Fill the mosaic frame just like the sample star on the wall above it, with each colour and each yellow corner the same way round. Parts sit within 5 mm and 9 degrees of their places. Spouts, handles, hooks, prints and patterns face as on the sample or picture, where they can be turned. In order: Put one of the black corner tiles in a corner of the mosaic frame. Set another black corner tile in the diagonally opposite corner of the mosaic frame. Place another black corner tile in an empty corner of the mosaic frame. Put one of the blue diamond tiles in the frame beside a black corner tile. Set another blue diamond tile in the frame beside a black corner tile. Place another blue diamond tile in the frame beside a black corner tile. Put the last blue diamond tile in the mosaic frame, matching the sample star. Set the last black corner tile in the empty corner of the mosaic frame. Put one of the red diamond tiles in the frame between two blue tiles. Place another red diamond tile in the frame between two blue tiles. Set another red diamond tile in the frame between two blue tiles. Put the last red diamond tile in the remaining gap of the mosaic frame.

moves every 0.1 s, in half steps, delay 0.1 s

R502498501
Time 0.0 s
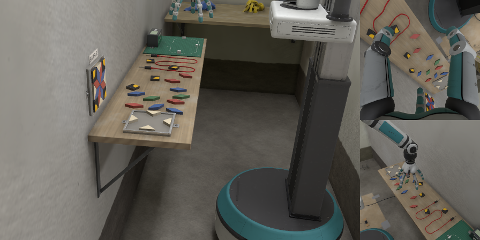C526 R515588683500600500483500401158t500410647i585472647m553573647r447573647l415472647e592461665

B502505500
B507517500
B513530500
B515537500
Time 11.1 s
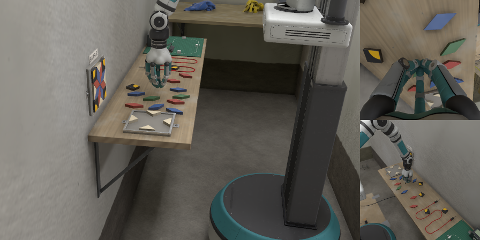C526 R486647634501600499512499401006t500488647i510497648m508511648r495507651l487496648e537497638

R500498508t500497499i504498497m501501498r497505496l499500499
R500498521t500494499i509497496m503504498r493510498l495499498
R497498542500498500500t500491499i512496496m505506499r492511497l492498499
R493498564500494500500t500489499i513496498m506508499r491512498l490497499
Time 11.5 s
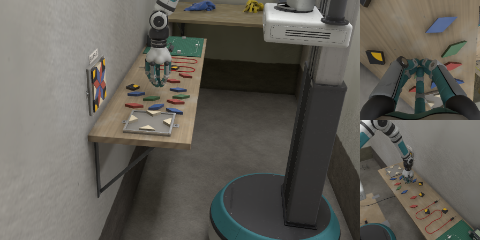C526 R485647637501600499512499401013t500485647i512496647m509513647r492511648l486495647e537497640

R490498584501494502500t500489500i513496500m507510500r492510499l488496500
R489500596501494502500t500489500i512496500m507510500r492510499l488496500
R489502603501494502500t500491500i510497500m506508500r494508500l490497500
R487502603502494499500i506498500
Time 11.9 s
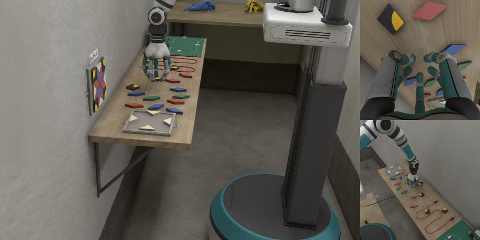C526 R483647655500600499517499401041t500471647i527491646m517523647r483523646l473491646e537498649

R489506596502494499500
R490512586501494502500
R495516564501496502500
R497516540502496501500
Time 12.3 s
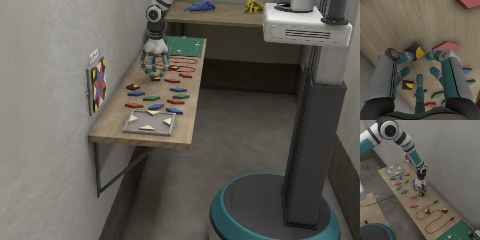C526 R480649675500600499521499402049t500467646i531490647m520526646r481526647l468490646e536502661

R499512519
R500506506
hold
R502500499
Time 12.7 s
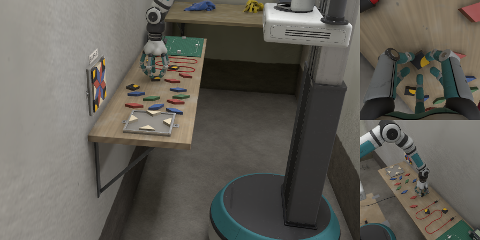C526 R480652679500600500523500403049t500467646i531490647m520526646r481526647l468490646e535505664

hold
hold
R502506501500504500500
R502514501
R502516501498504501500
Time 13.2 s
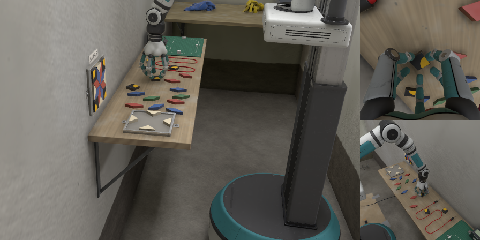C526 R480653679500600500521500402049t500467646i531490647m520526646r481526647l468490646e535505664

R501514502
R502512501
R502508501
hold
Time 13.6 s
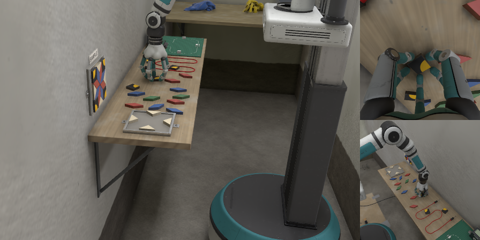C526 R480657679500600499520499402049t500467646i531490647m520526646r481526647l468490646e534508665

R500500500
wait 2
R502498501t500501500i498500500m499499500r501499500l501500500
Rt500504500i495501500m497497500r503496500l504501500
hold
Rt500504500i495502500m497496500r503496500l504501500
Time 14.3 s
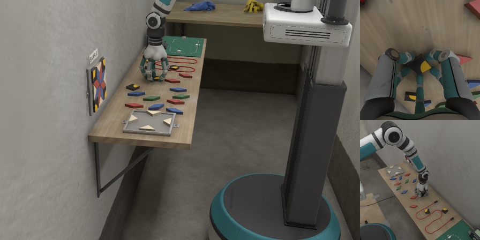C526 R480657679500600499520500402047t500468646i530490647m519526646r481525647l469490646e533509665

Rt500499500i500501500m497496500r501500499l504501500
Rm501500500
Rt500501499i499501499m500499499r501498499l499500500
Rt500506498i493502497m497495497r504494498l503501498
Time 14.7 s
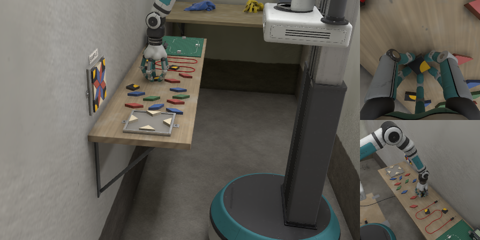C526 R480657679500600499520500402043t500468647i528491647m516524647r483524646l473491647e533509665

Ri492502497m496493497r504493497l505502497
Rm496494498r504494498l506502498
Rm497495498r503495498
hold
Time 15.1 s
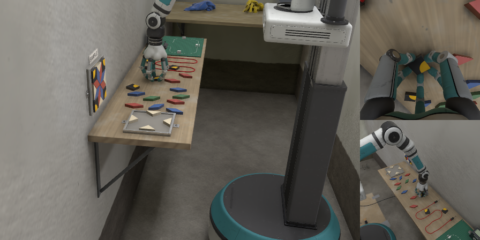C526 R480657679500600499520500402040t500470646i527492646m515523646r485522646l473491646e533509665

Rm498495498r502495498
R502496501
R502486501
R502476499
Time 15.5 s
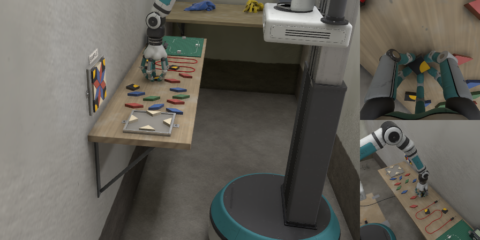C526 R480657679500600499520500402040t500469646i527492646m515523646r485522646l473491646e534508665

R503466489
R505464474500502500500
R506466448500504500500i494501498m499495499r501494498
R512474424499506498500
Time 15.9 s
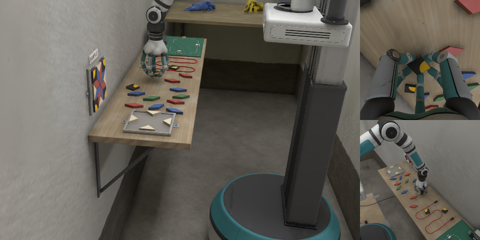C526 R480650675500600500519500402040t500469646i527492646m515523646r485522646l473491646e536503663

R513482403499506498500
R514490392499506498500
R515496388499508498500
R515496388498508501500
